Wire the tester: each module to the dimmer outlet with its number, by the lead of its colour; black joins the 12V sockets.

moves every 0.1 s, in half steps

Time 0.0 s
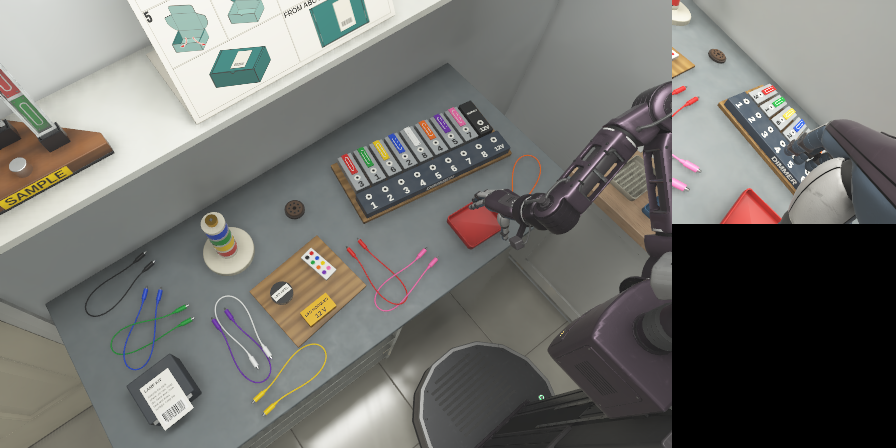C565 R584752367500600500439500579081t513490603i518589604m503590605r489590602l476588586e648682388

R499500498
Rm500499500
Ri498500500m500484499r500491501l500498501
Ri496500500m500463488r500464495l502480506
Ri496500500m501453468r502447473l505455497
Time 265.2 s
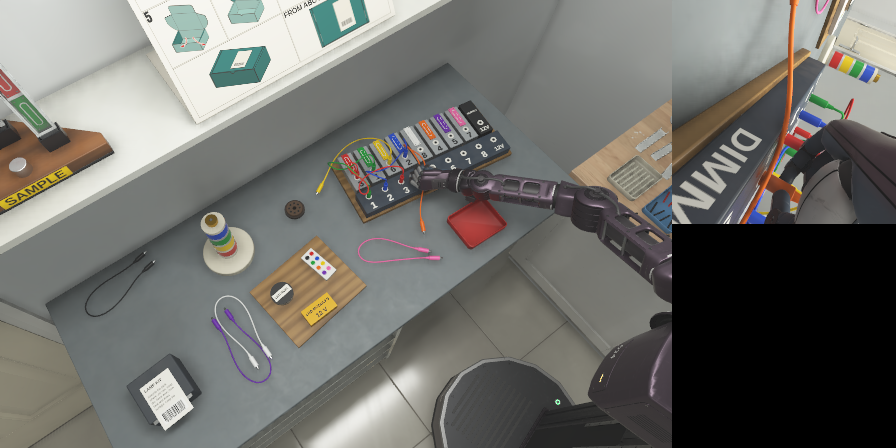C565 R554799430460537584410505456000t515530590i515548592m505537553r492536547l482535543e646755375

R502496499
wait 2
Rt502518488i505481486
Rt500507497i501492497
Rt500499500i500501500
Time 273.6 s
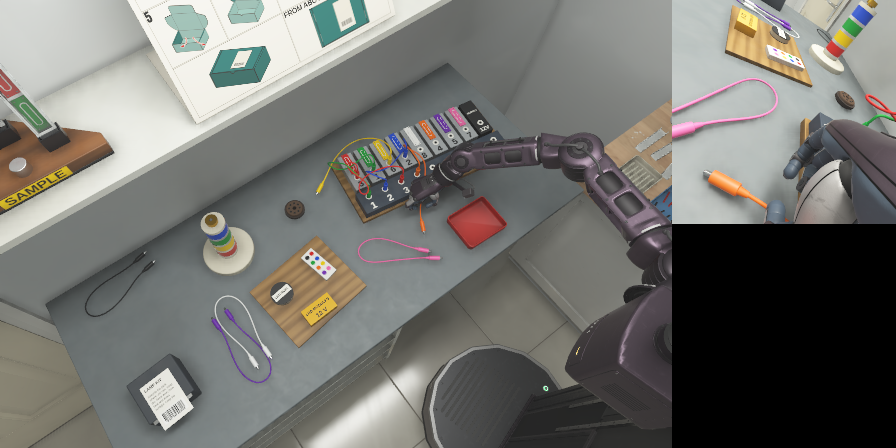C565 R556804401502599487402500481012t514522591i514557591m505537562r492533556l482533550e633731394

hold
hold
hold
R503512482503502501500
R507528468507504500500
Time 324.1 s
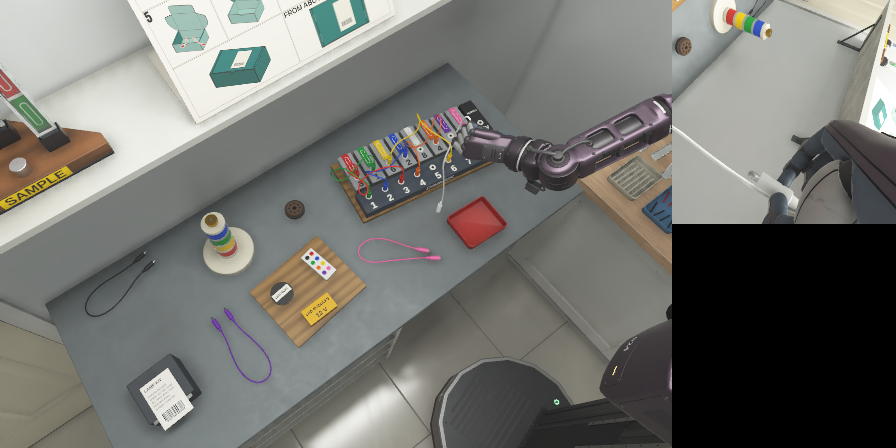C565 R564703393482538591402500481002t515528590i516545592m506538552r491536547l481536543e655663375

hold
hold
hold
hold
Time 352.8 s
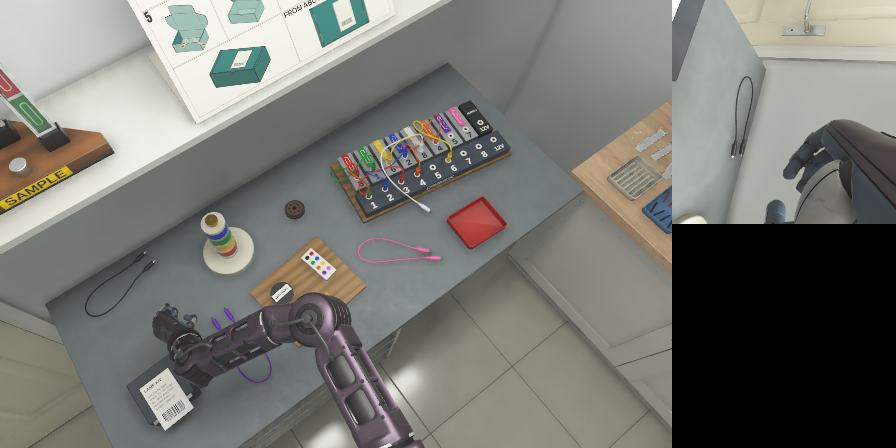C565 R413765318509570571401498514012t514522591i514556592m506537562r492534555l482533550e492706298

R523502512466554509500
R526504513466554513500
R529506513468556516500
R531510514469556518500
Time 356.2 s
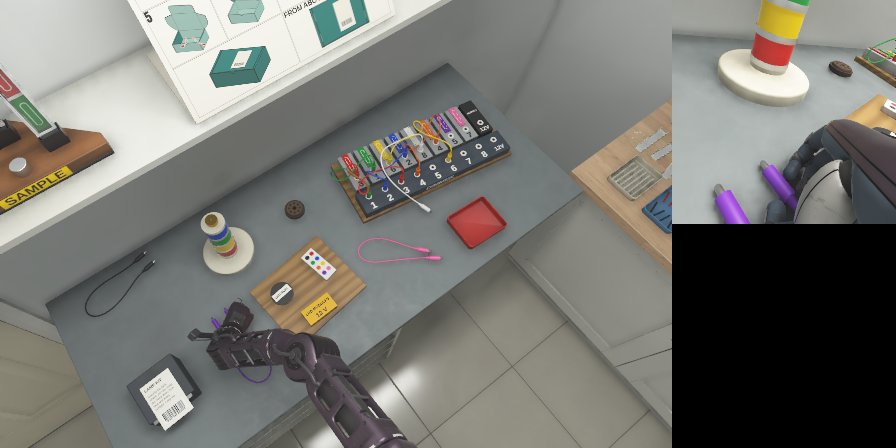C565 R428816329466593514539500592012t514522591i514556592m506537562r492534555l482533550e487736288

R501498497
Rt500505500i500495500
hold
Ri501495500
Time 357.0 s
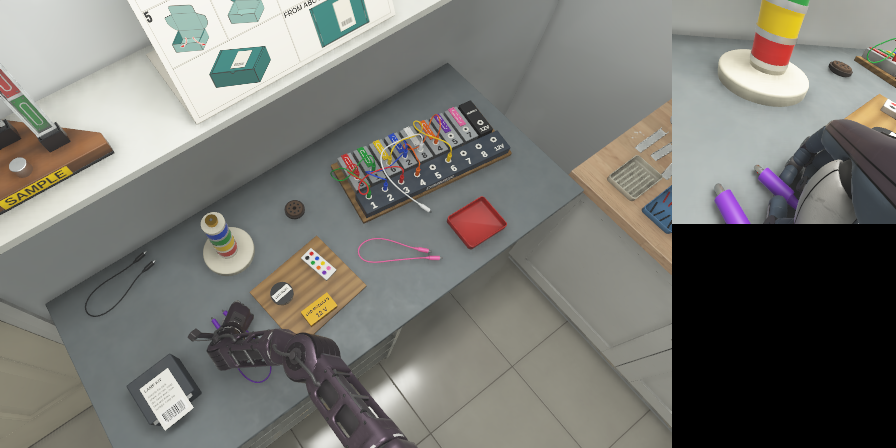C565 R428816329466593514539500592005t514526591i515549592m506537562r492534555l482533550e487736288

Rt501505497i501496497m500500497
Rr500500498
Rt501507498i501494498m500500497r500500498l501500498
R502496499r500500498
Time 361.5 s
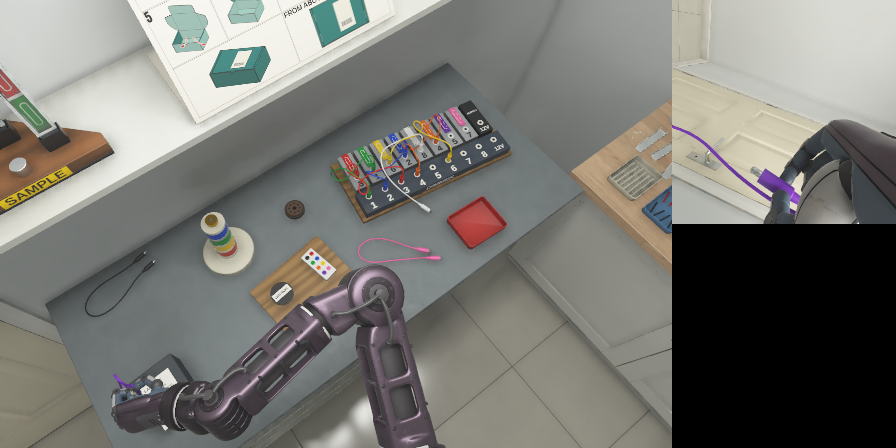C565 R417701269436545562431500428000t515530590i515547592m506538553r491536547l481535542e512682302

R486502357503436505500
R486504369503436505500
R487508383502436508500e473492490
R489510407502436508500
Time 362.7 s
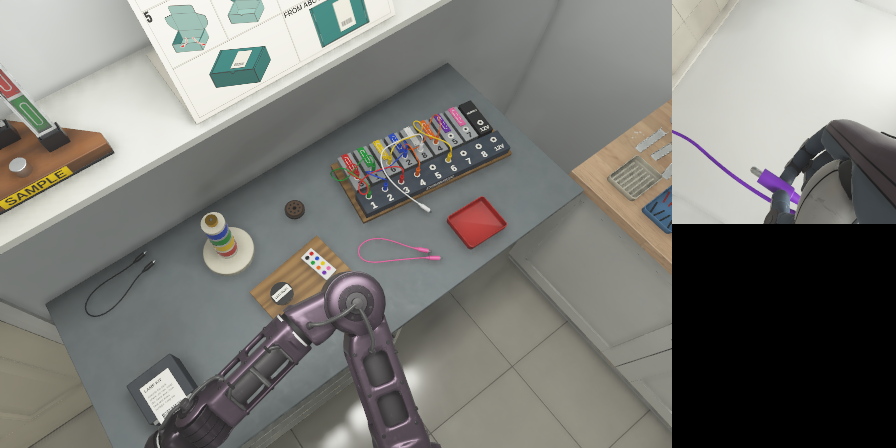C565 R413703237407537505494500400000t515530590i515547592m506538553r491536547l481535542e505677299

hold
hold
hold
Rt505522486i506477480
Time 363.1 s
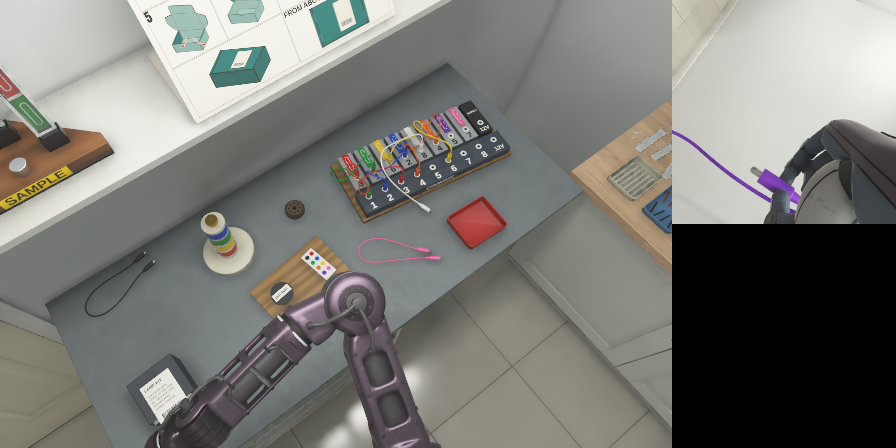C565 R413703237407538505494500400000t515530590i515547592m506538553r491536547l481535542e505677299

B500498498
B500494492
B500489483
B499483474
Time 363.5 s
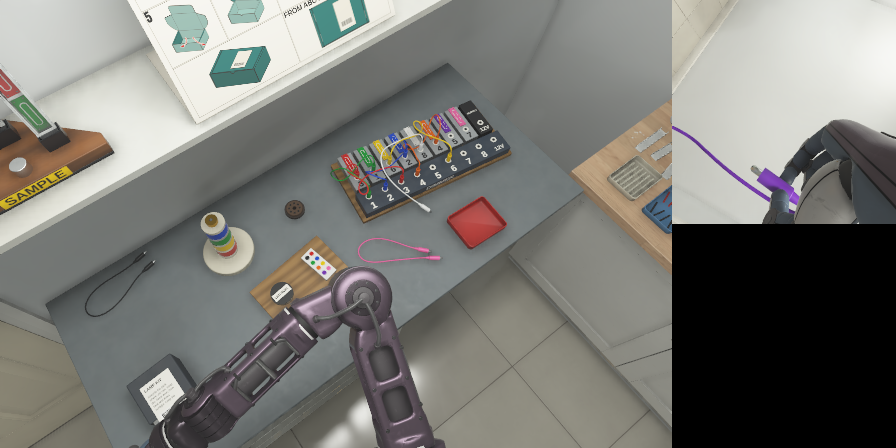C565 R415703243408538508491500400000t515530590i515547591m506538553r491536547l481535542e508677301

B499478466
B499472458
B499468451
B498463444
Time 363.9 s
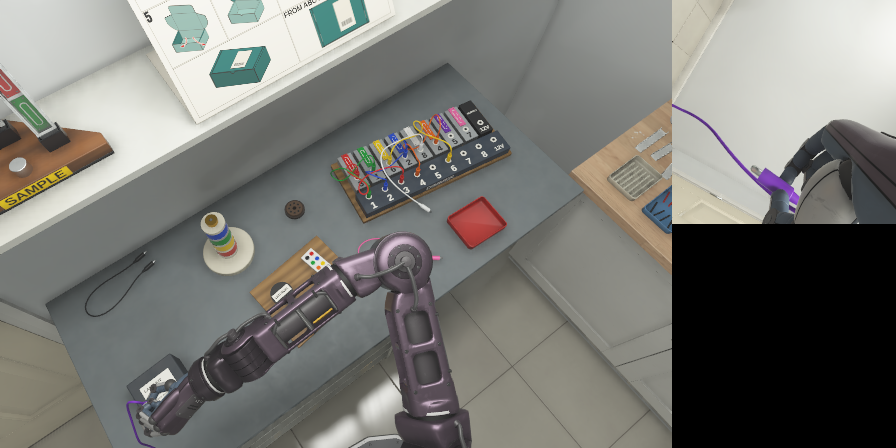C565 R426703270409538520479500402000t515530590i515547591m506538553r491536547l481535542e524677315

B497460438
B496455432
B496452427
B496449422
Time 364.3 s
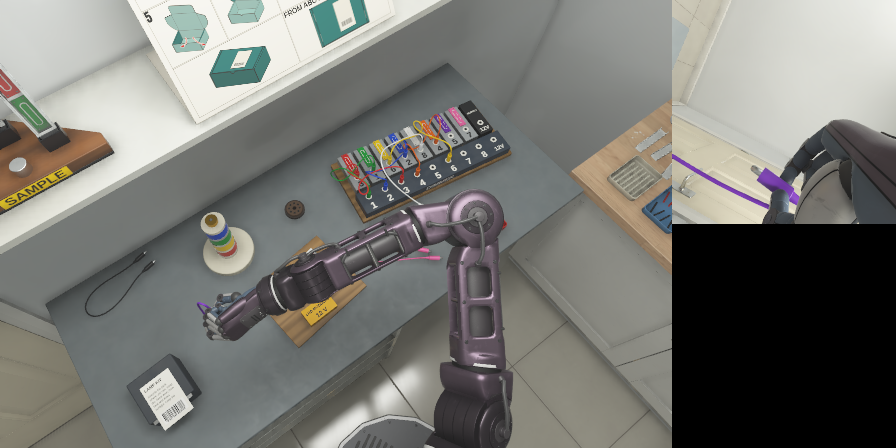C565 R449703308415538537460500408000t515530590i515547591m506538553r491536547l481535542e553677332

B496447418
B495445415
B495443412
B495442411
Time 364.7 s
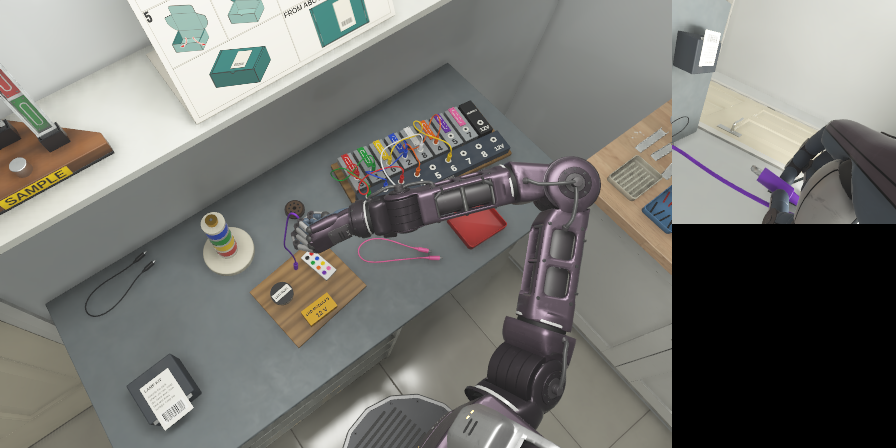C565 R487703348426538556439500421000t515530590i515547591m506538553r491536547l481535542e593677346

B495441411
B495442412
B495442412
B495444414
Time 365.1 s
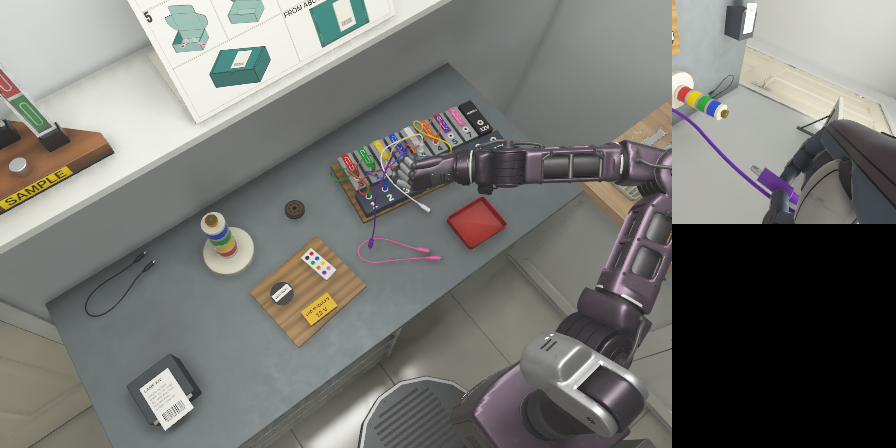C565 R536703378443538573421500438000t515530590i515547591m506538553r491536547l481535542e638677350

B495446416
B495449421
B496451424
B497453429
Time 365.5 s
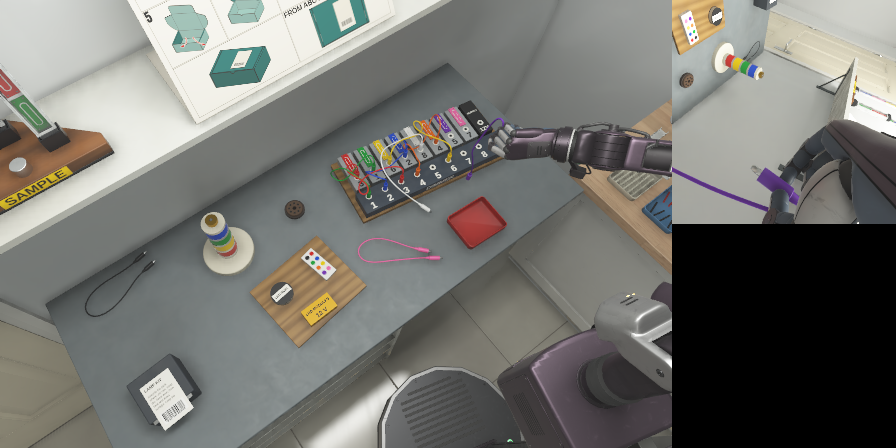C565 R585703393460538584410500457000t515530590i515547591m506538553r491536547l481535542e678677343

B497457435
B498462442
B498466448
Rt503522487i506477479 B499471455
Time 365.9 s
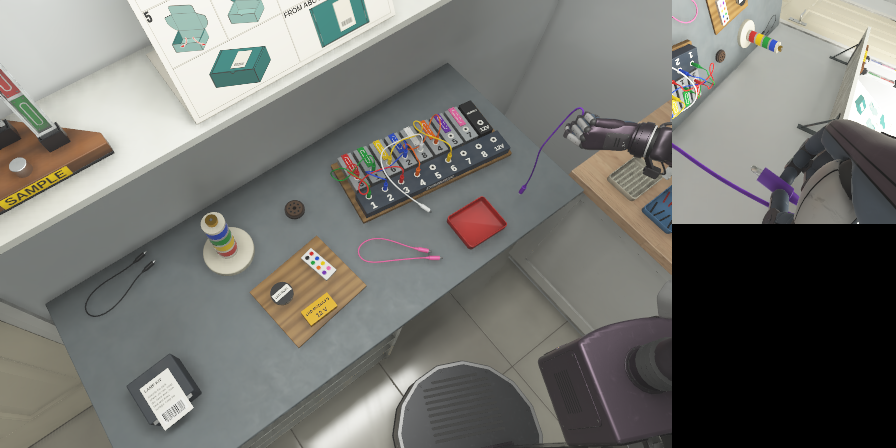C565 R622703398474538589404500472000t515530590i515547591m506538553r491536547l481535542e707677333

B499476463
B499481470
B499486479
B500491487
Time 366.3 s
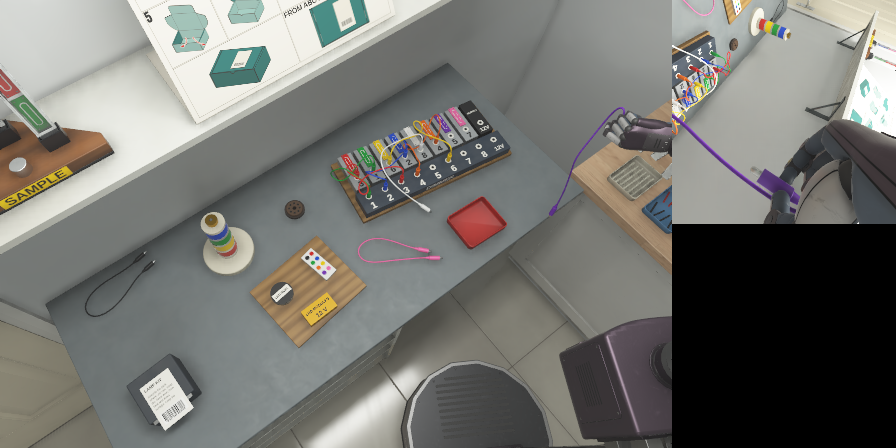C565 R639703398482538591402500480000t514530590i516547591m506538553r491536547l481535542e721677325

hold
hold
hold
hold
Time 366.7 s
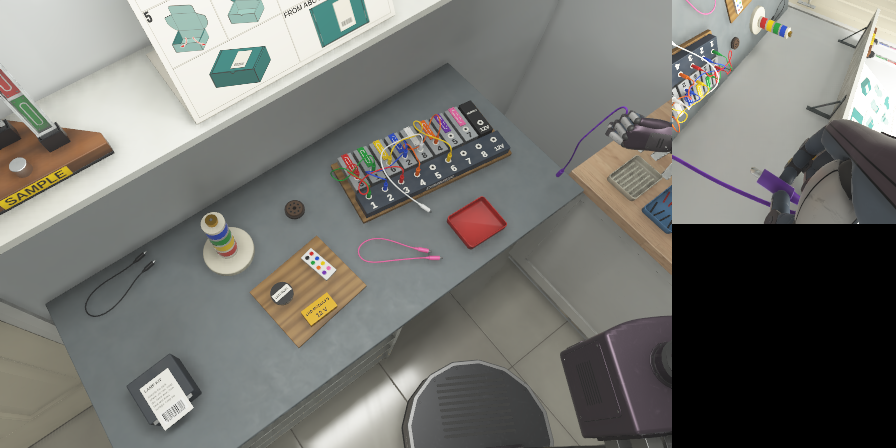C565 R640703398482538591402500480000t514530590i516547591m506538553r491536547l481535542e723677325

hold
hold
hold
hold
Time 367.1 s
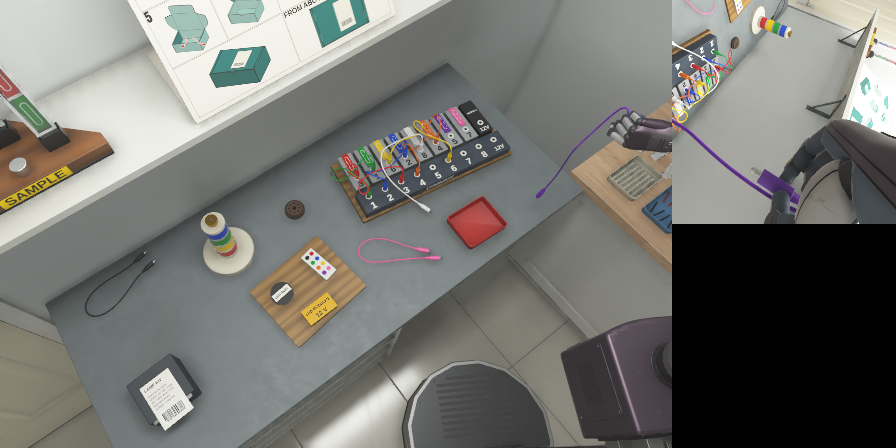C565 R640703398482538591402500481000t514530590i516547591m506538553r491536547l481535542e723677324

hold
hold
hold
hold
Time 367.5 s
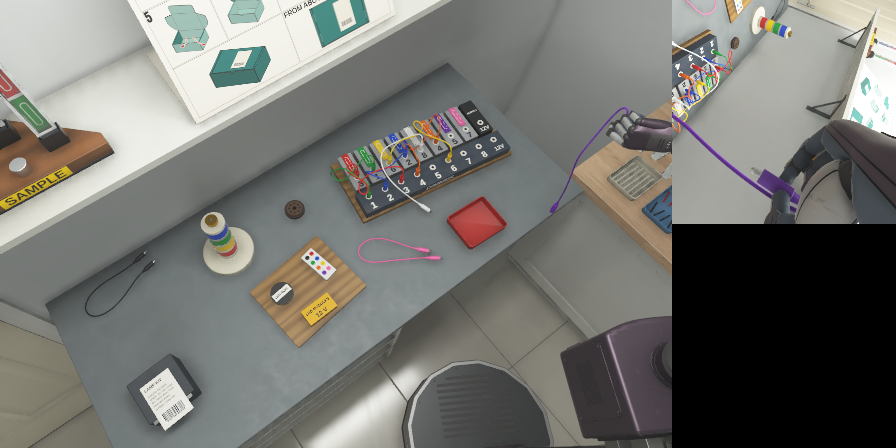C565 R640703398482538591402500481000t514530590i516547591m506538553r491536547l481535542e723677324

hold
R476496495
R451494492
R409492486
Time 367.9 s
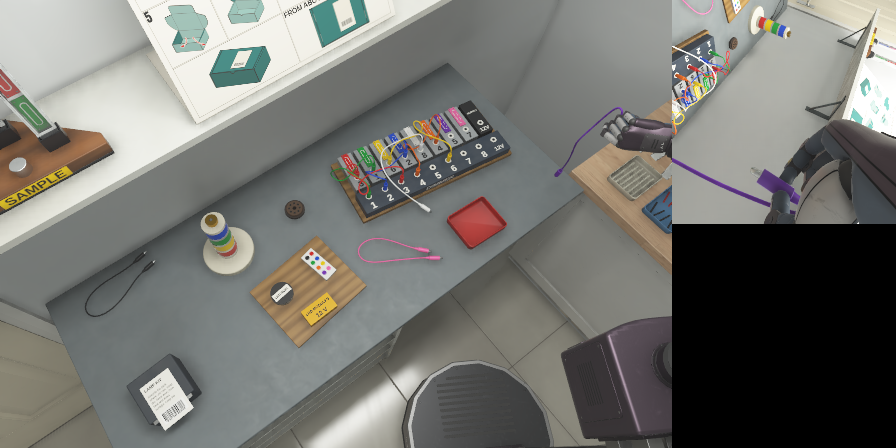C565 R635702397482538591402500481000t514530590i516547591m506538553r491536547l481535542e722678327

R373492484
R347492480
R336494477
R335496476e369488586
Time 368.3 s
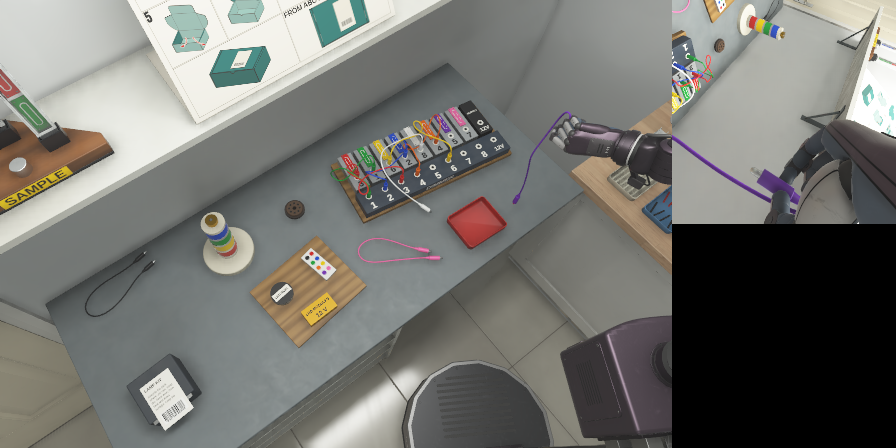C565 R607701394482538591402501481000t514530590i516547591m506538553r491536547l481535542e705678344

R337498475e359486571
R339500474e350488557
R339502474t505522487e347494543
R342504476e345498528
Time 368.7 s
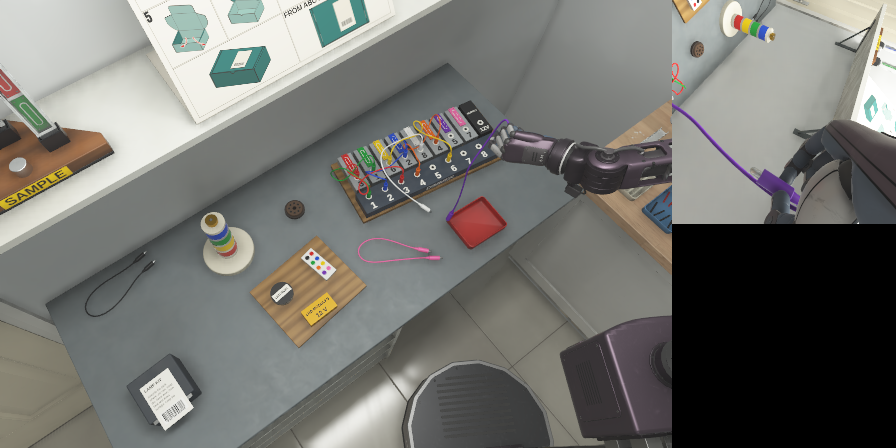C565 R577701390482538591402500481000t514530590i516547591m506538553r491536547l481535542e677676356

R352508477e353504514
R385508481e386506504
R423506487e425506498
R464504493e464504498
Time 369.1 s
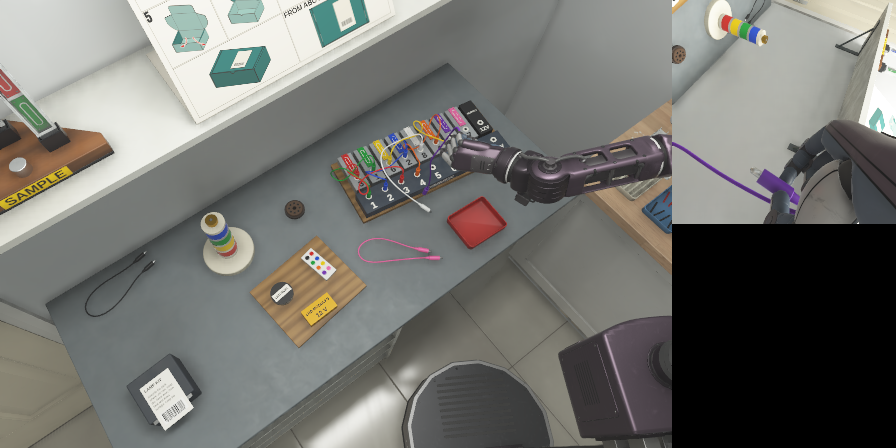C565 R557703387482538591402500481000t514530590i516547591m506538553r491536547l481535542e655676357

hold
hold
hold
hold
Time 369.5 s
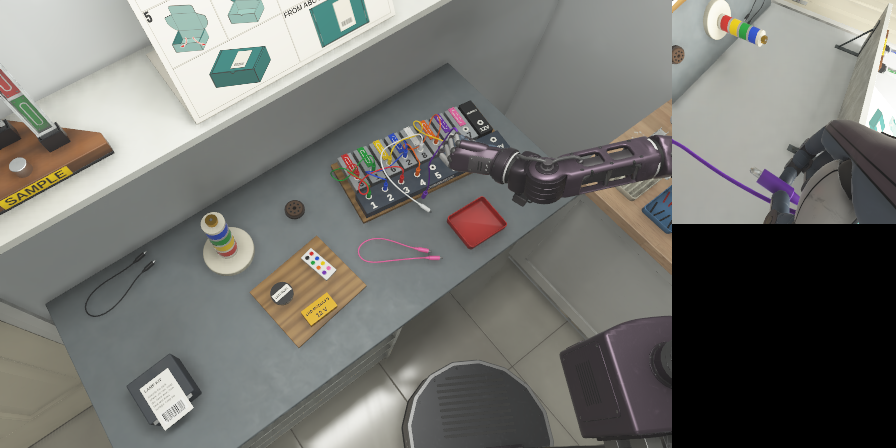C565 R557703387482538591402500481000t514530590i516547591m506538553r491536547l481535542e653677357

hold
hold
hold
hold
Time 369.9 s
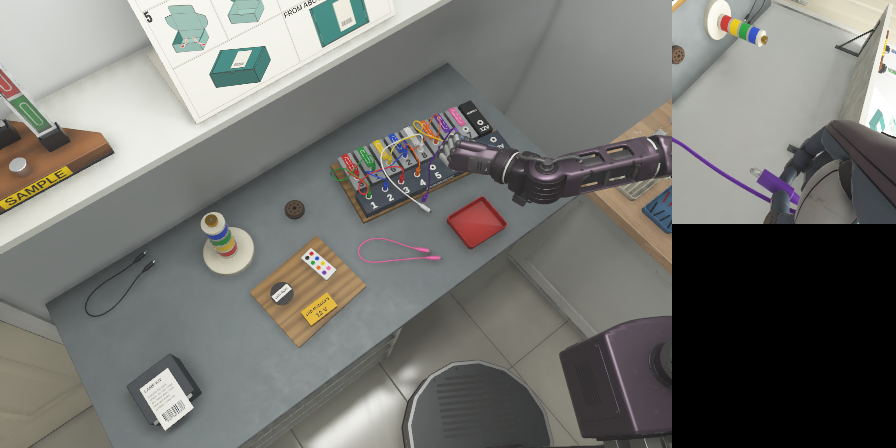C565 R557703387482538591402500481000t514530590i516547591m506538553r491536547l481535542e653677357

hold
hold
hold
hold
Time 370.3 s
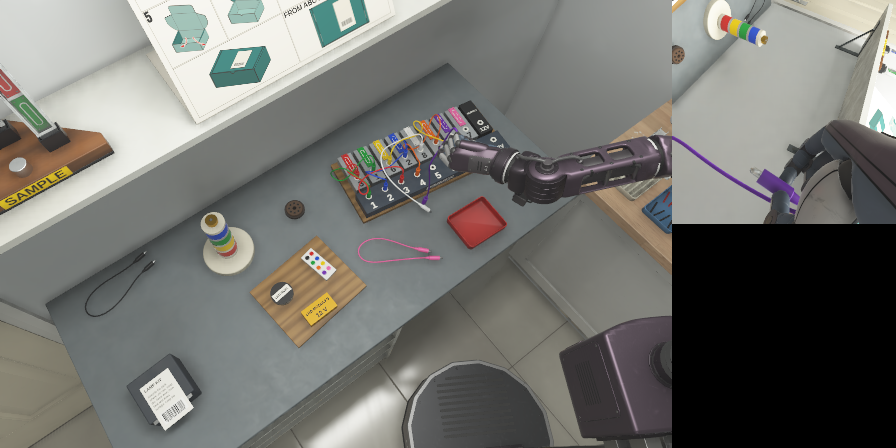C565 R557703387482538591402500481000t514530590i516547591m506538553r491536547l481535542e653677357

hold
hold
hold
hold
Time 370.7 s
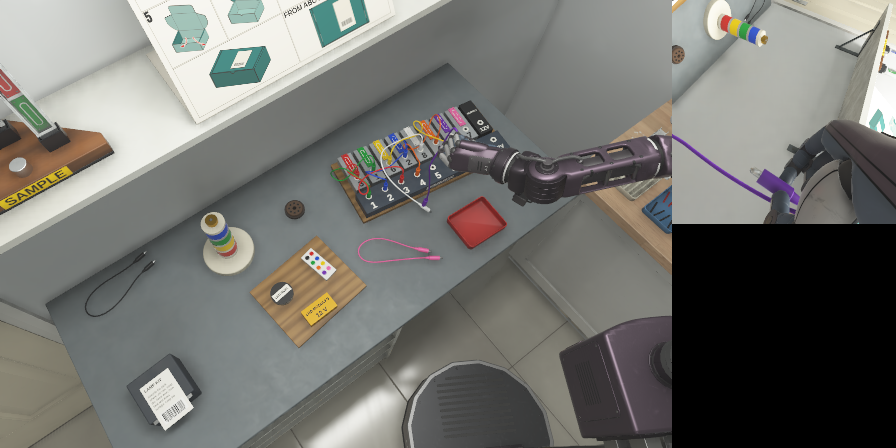C565 R557703387482538591402500481000t514530590i516547591m506538553r491536547l481535542e653677357

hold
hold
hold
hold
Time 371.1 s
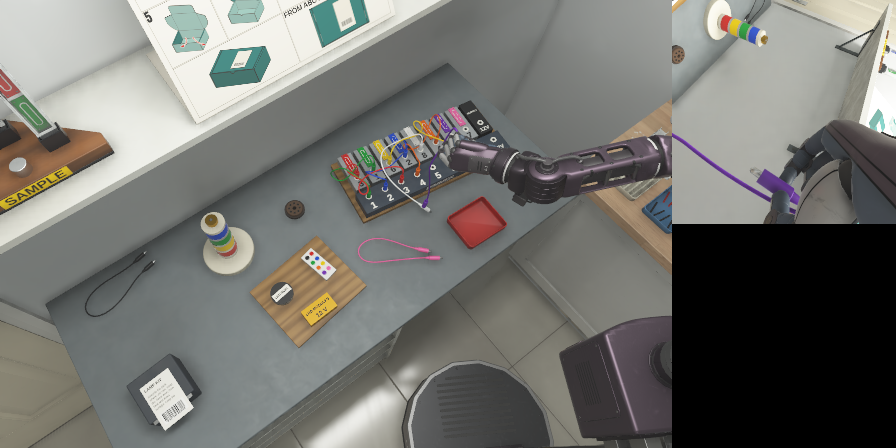C565 R557703387482538591402500481000t514530590i516547591m506538553r491536547l481535542e653677357

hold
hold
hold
Rt506522488i507478478
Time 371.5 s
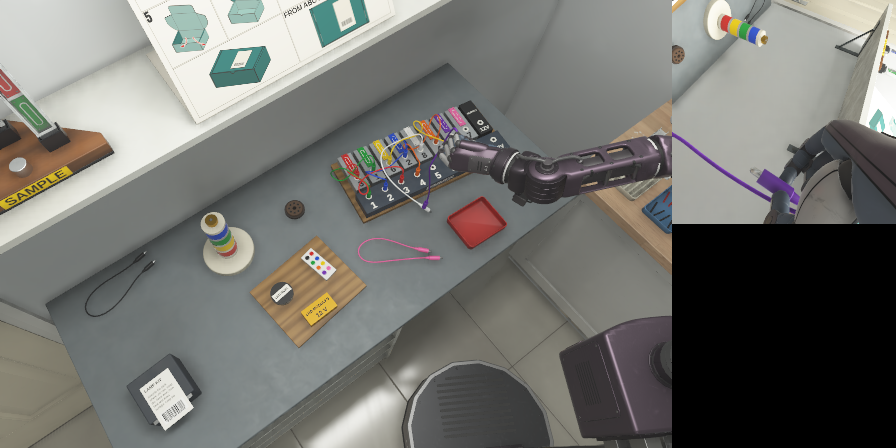C565 R557703387482538591402500481000t515530590i516547591m506538553r491536547l481535542e653677357

hold
R496506498
R493520495
R488548491
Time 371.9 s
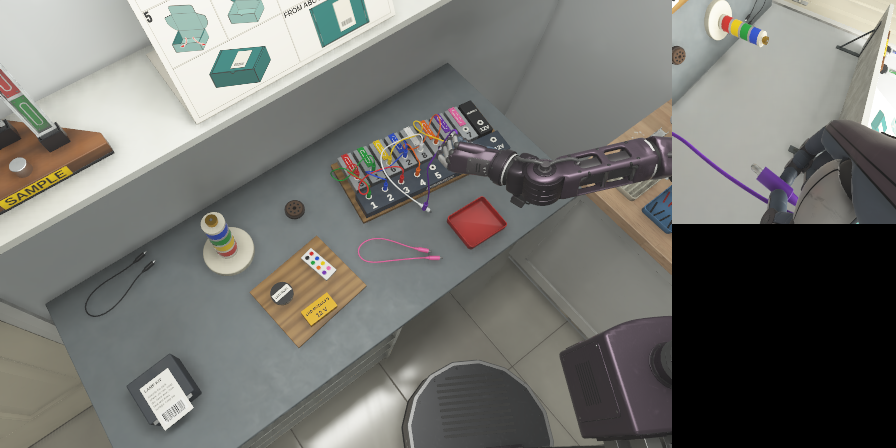C565 R556705387482538591402500481000t516529590i516547591m506538553r491536547l481535542e652678357

R481580488
R481606488
R490618492e482588517
R517614497e509580516
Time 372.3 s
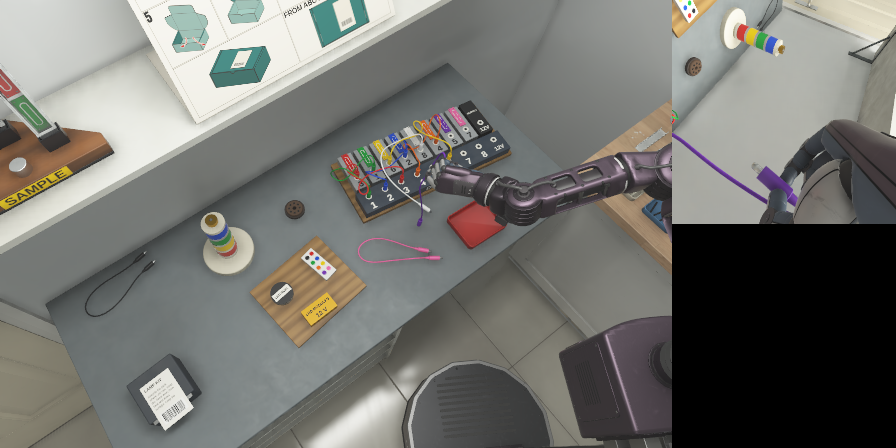C565 R553724386482538591402500481000t517529590i516547591m506538553r491536547l481535542e649691360

R551602507e541572515
R580588518e573564513
R595578523e591558509
R589566522
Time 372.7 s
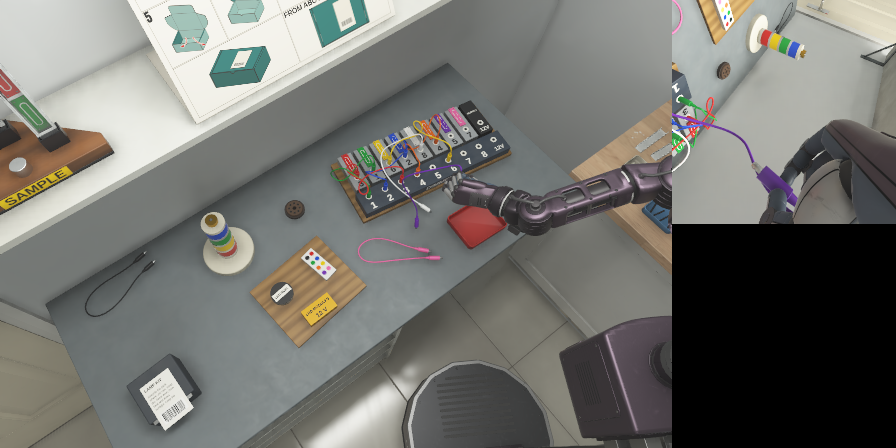C565 R568741389482538591402500480000t517529590i516547591m506538553r491536547l481535542e660703363

R565546516
R537528508
R513512502
R502504499
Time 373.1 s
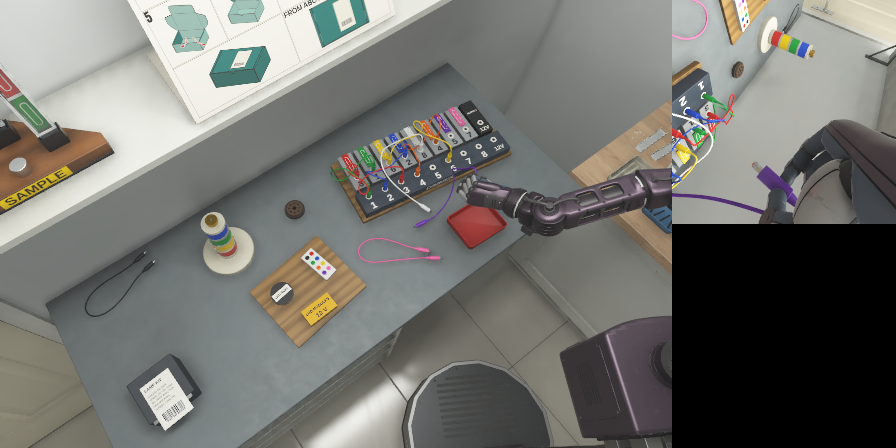C565 R575746391482538591402500480000t517529590i516547591m506538553r491536547l481535542e669709362

hold
hold
R499498498
hold
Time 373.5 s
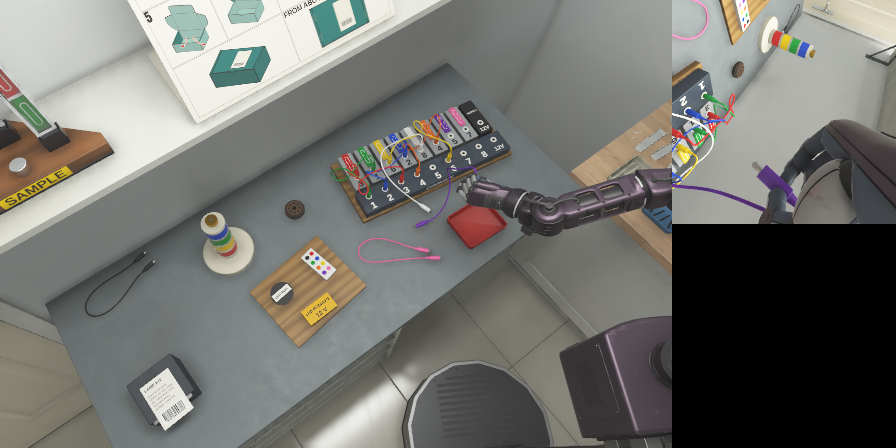C565 R575746391482538591402500481000t517530590i516547591m506538553r491536547l481535542e669709362

Rt502522488
hold
hold
hold
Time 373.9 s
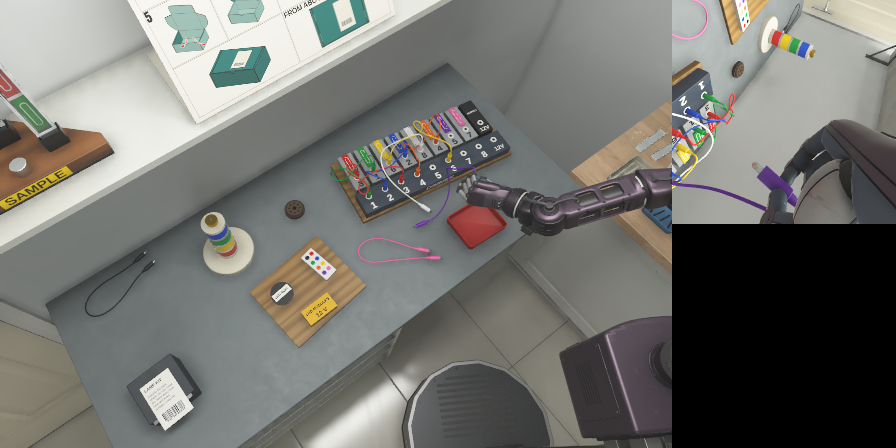C565 R575746391482538591402500481000t517529590i516547591m506538553r491536547l481535542e669709362

hold
hold
R519496512500496500500
R541498531500494500500
R579514560500490500500
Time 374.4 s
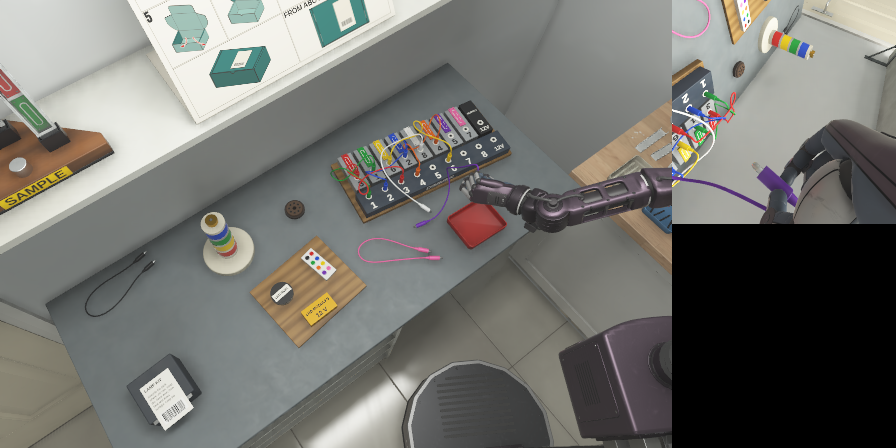C565 R578746393480538590402500479000t516529590i516547591m506538553r491536547l481535542e673708362

R597534575501488502500e594516478
R588548567500490500500e581532476
R557550543500492500500e547536482
R523534516e522528490
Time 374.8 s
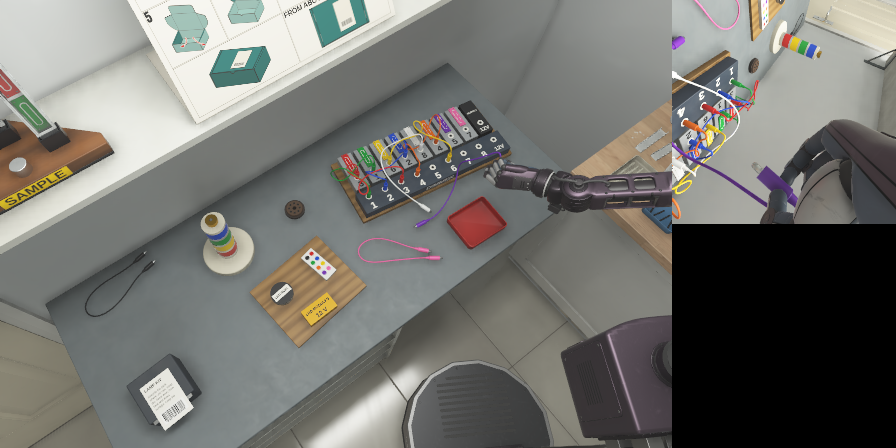C565 R594753405474538589404500473000t516529590i516547591m506538553r491536547l481535542e687713358

R505514504e507512496
hold
hold
hold
